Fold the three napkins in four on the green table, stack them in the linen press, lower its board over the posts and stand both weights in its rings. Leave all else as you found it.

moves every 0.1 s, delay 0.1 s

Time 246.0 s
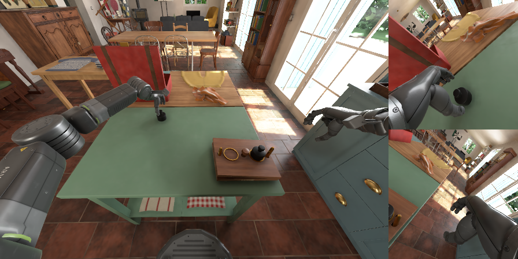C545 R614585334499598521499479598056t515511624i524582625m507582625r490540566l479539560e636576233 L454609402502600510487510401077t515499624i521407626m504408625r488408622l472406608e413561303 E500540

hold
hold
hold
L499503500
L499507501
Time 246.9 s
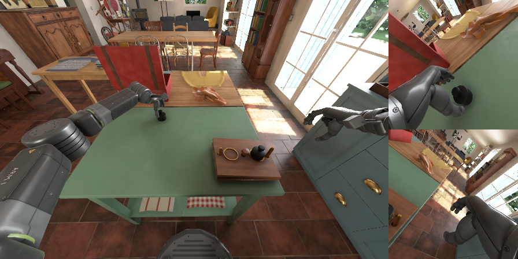C545 R614585334499598521499479598056t515511624i524582625m507582625r490540566l479539560e636576233 L453615404501599510487510401077t515499624i521407626m504408625r488408622l472406608e415565304 E500540

L500516499
L499511499
L500506499
hold
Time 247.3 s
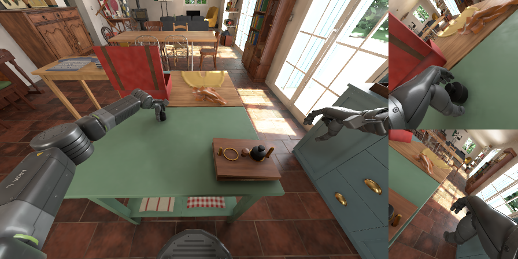C545 R614585334499598521499479598056t515511624i524582625m507582625r490540566l479539560e636576233 L453623404501599510487510401077t515499624i521407626m504408625r488408622l472406608e416568303 E500540

hold
hold
Lt500493500i500505500m500506500r500505500l500504502
Lt500488500i500510500m500511500r500511500l500510502
Lt500487500i500511500m500512500r500512500l500512501
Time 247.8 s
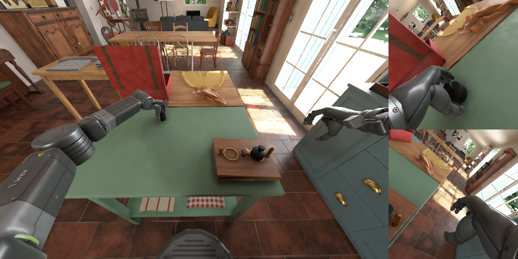C545 R614585334499598521499479598056t515511624i524582625m507582625r490540566l479539560e636576233 L453623404501599510487510401066t515494624i521412626m504413625r488412622l472411609e417569303 E500540

Lt500488500i500511500m500512500r500512500l500510500
Lt500490500i500511500m500512500r500512500
Lt500502500i500512500m500504500r500507500l500507499
Lt501490499i500504499m500501499r500501500l500502500
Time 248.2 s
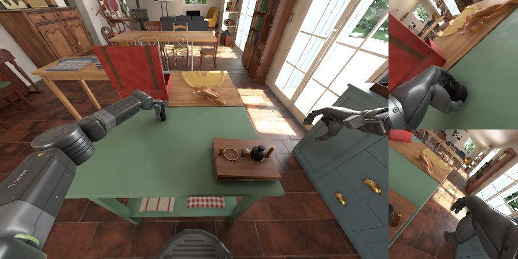C545 R614585334499598521499479598056t515511624i524582625m507582625r490540566l479539560e636576233 L453623404501599510487510401050t515486625i521421626m504422626r488426622l472422609e417569303 E500540

Lt502475495i500509498m501504498
Lt503463491i499513497m501506498
Lt503466491i499515497m501508498
Lt502466491i499520496m500512498r500503500l500503500
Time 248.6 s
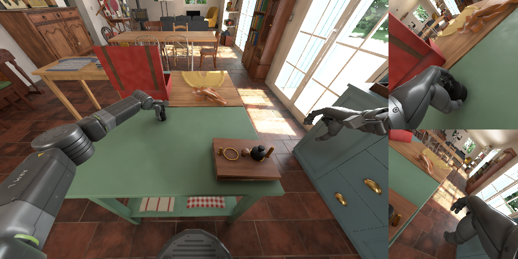C545 R614585334499598521499479598056t515511624i524582625m507582625r490540566l479539560e636576233 L453623404501599510487510401048t516483624i521420625m504421625r488425622l472423610e417569304 E500540

Li499521496m500513497
hold
hold
hold
hold
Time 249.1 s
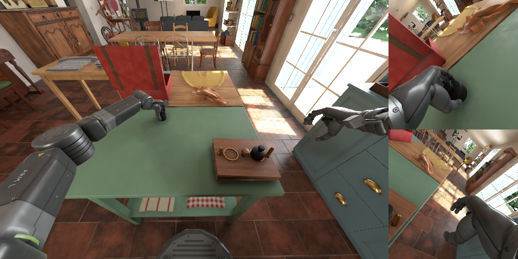C545 R614585334499598521499479598056t515511624i524582625m507582625r490540566l479539560e636576233 L453623404501599510487510401047t515483624i521420625m503421625r488428622l472426610e417569303 E500540

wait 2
L498497499
L498494499e498494500
L499487499
L501478498
L505470495501501499500
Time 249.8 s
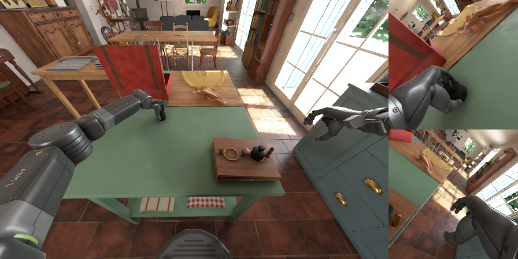C545 R614585334499598521499479598056t515511624i524582625m507582625r490540566l479539560e636576232 L453621403501600510487510401047t515483624i521421625m503421625r488428622l472426610e416566303 E500540

L509463491501503499500
L515461486500504500500
L521460482500506500500
L528466475500508500500
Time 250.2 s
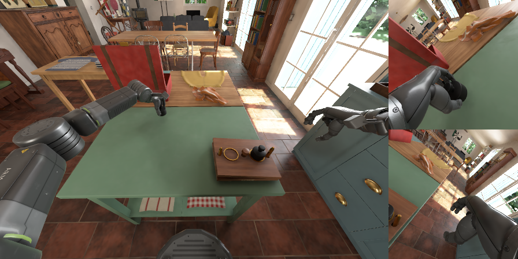C545 R614585334499598521499479598056t515511624i524582625m507582625r490540566l479539560e636576232 L456609401502599510484511402047t515483624i521421625m503421625r488428622l472426610e413562302 E500540

L533472470500509500500e492489496
L539477466500511500500e495489498
L541480464500512500500e498490499
L543483463500512499500e501493501
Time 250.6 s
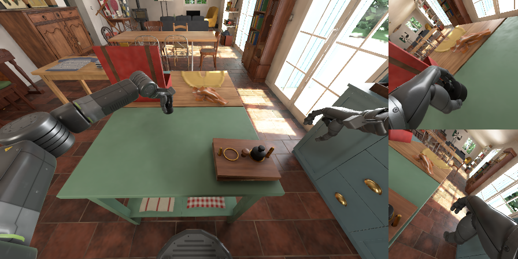C545 R614585334499598521499479598056t515511624i524582625m507582625r490540566l479539560e636576233 L470598390503599511471511405047t515483624i521421625m503421625r488428622l472426610e409557301 E500540

L543482463500511499500e504494502
L542486463500511500500e507495504
L544489462500511500500e510496505
L543494462499509500500e513498506
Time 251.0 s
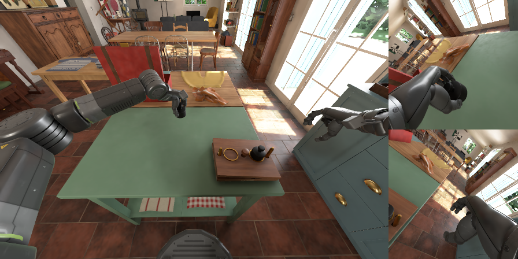C545 R614585334499598521499479598056t515511624i524582625m507582625r490540566l479539560e636576233 L490593373505599510454511412047t515483624i521421625m503421625r488428622l472426610e411555303 E500540

L545496461500509499500e518498508
L544498462500509500500e519498508
L544498462500509500500e523499509
L544497462500509500500e526499509
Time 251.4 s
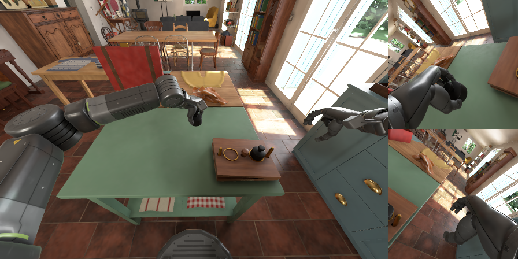C545 R613585334499598521499479598056t515511624i524582625m507582625r490540566l479539560e636576233 L507592359506599509444511418047t515483624i521421625m503421625r488428622l472426610e416554305 E500540

L543497462500509499500e527499508
L542498463500508499500e530499508
L542500463500508500500e531500507
L537504468500507500500e530503506
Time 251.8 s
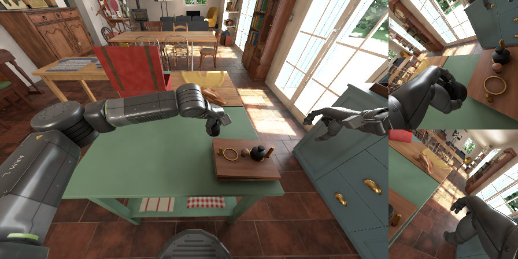C545 R613585334499598521499479598056t515511624i524582625m507582625r490540566l479539560e636576233 L525593343507599508435511425047t515483624i521421625m503421625r488428622l472426610e427554308 E500540

L529510474500506499500e524506504
L521517480e519511502
L515520485500502500500e516512501
L511518489e513511500
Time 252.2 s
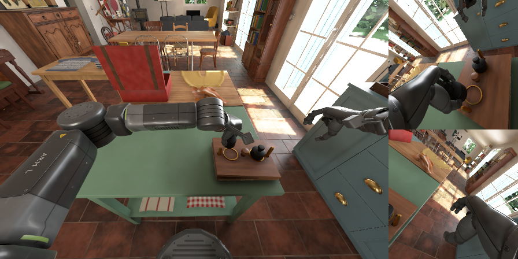C545 R613585334499598521499479598056t515511624i524582625m507582625r490540566l479539560e636575233 L538598332508599508429511431047t515483624i521421625m503421625r488428622l472426610e437557310 E500540

L507513492500501500500e509509500
L503505496t501467490m502513497e505504500
Le503501500
L499497499
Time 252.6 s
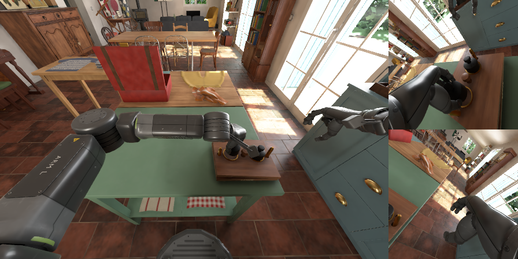C545 R613585334499598521499479598056t515511624i524582625m507582625r490540566l479539560e636575233 L542605329508599507428511432047t515483624i521421625m503421625r488428622l472426610e440561310 E500540

hold
hold
L499499498
L498502498
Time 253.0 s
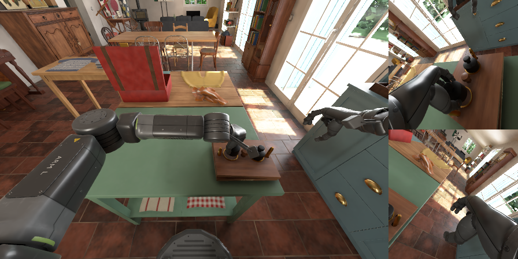C545 R613585334499598521499479598056t515511624i524582625m507582625r490540566l479539560e636576233 L542605329508599507428511432047t514483624i521421625m504421625r488428622l472426610e440561310 E500540

L497505498
L497507499
L498507499
L499506499
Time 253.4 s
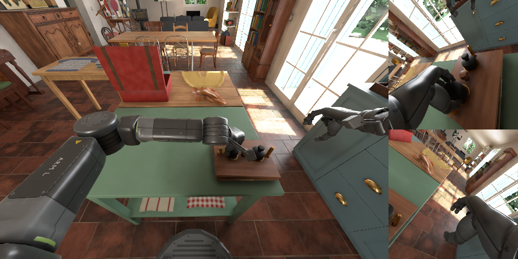C545 R613585334499598521499479598056t515511624i524582625m507582625r490540566l479539560e636576233 L542609329508599507428511432047t514483624i521421625m504421625r488428622l472426610e440564310 E500540

L499506499t503467491
L499506499
L499505499
L499504499
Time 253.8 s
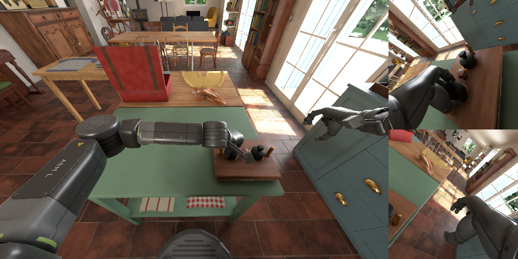C545 R613585334499598521499479598056t515511624i524582625m507582625r490540566l479539560e636576233 L542612329508599507428511432047t514483624i521421625m504421625r488428622l472426610e440565310 E500540

hold
hold
hold
L499497499t504467490
hold
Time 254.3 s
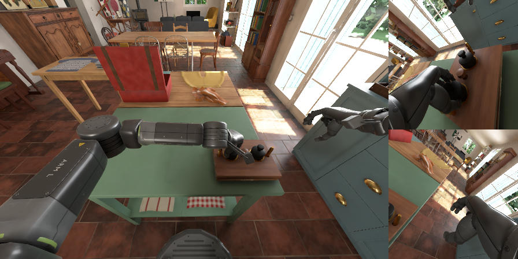C545 R613585335499598521499479598056t515511624i524582625m507582625r490540566l479539560e636576233 L542612330508599507428511432047t514483624i521421625m504421625r488428622l472426610e440566310 E500540

hold
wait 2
L499497499
hold
hold
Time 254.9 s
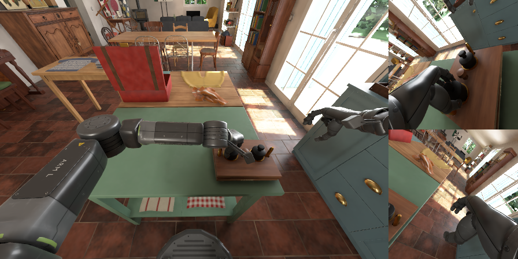C545 R613585334499598521499479598056t515511624i524582625m507582625r490540566l479539560e636576233 L542612329507599507428510432047t515483624i521421625m504421625r488428622l472426610e440565310 E500540

hold
L499497499
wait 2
L499497499
L499499499500500500500t503471493i498519497m500513497
Lt501486498i499509499m500506499
Lt499500500i501500500m501500500
Lt500501500i501499500m501499500r500499500l500499500
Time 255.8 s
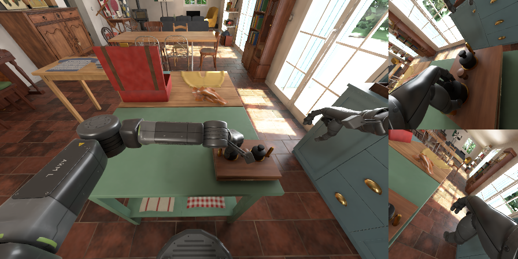C545 R613585334499598521499479598056t515511624i524582625m507582625r490540566l479539560e636576233 L542612329507599507428510432048t515483624i521420626m504421625r488428622l472426610e440565310 E500540

Lt500501500i500498500m500498500r500498500l500498500
Lt500502500i499499500m500498500r500496500l500496500
Lt500504500i499497500m500497500r500495500l500495500
Lt500510500i500491500m500491500r500487500l500487500
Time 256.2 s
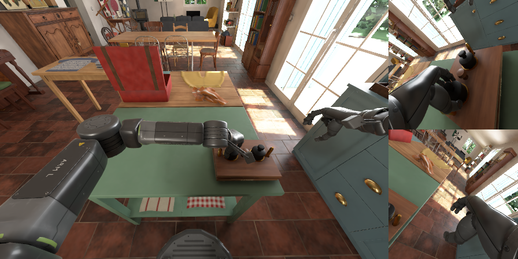C545 R613585334499598521499479598056t515511624i524582625m507582625r490540566l479539560e636576233 L542612329507599507428510432053t515485624i522417626m504418626r488426622l472424610e440565310 E500540

Lt500514499i500485499m500487499r500483500l500484498
Lt500510500i500490500m500491500
Li500497500m500497500
Li500503500m500501500l500497499
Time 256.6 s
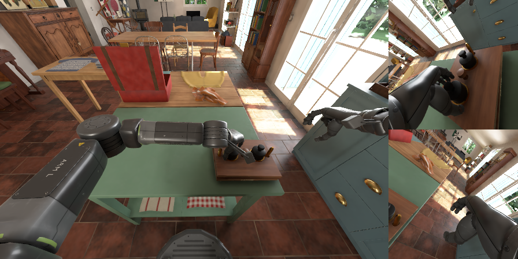C545 R613585335499598521499479598056t515511624i524582625m507582625r490540566l479539560e636576233 L542612329507599507428510432078t515498624i521404625m504406625r488409622l472409608e440565310 E500540

hold
hold
Li500501500
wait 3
L498498499
L498490499
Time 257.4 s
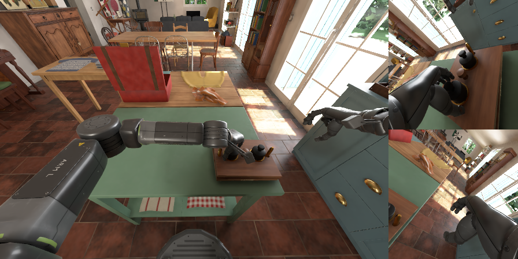C545 R613585335499598521499479598056t515511624i524582625m507582625r490540566l479539560e636576233 L542612329507599507428510432077t515499624i521408625m504407625r488407622l472406607e440565310 E500540

L498480499
L497473499501499499500
L493471499501498499500
L482470501501496499500
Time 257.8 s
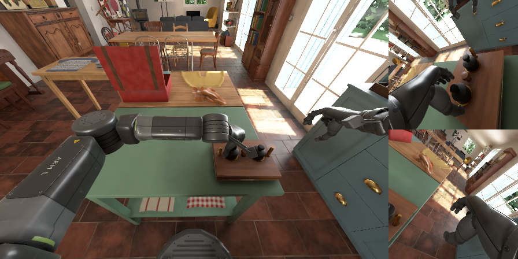C545 R613585335499598521499479598056t515511624i524582625m507582625r490540566l479539560e636576233 L540602329508599508429511431077t515499624i521408625m504407625r488407622l472406607e439561310 E500540

L469470503501492499500e477481499
L457471504501489499500
L451474504502487499500
L446479505502486499500
